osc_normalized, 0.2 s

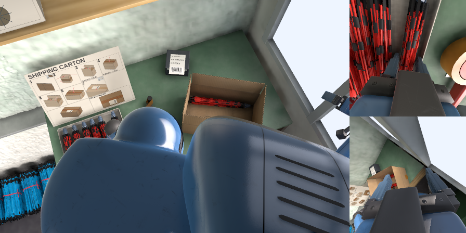R 594 -209 447, 53 34 -78, 12 -94 -33, 94. L 207 514 23, 8 9 -99, 75 -67 0, 47. Base. Camera -58 82 1416, 32 17 -93, 47 -88 0

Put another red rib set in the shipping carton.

[0.000, 0.000, 0.000, 0.000, 0.000, 0.000, -1.00, -0.002, 0.005, -0.004, 0.000, 0.000, 0.000, 0.85, 0.000, 0.000, 0.000]
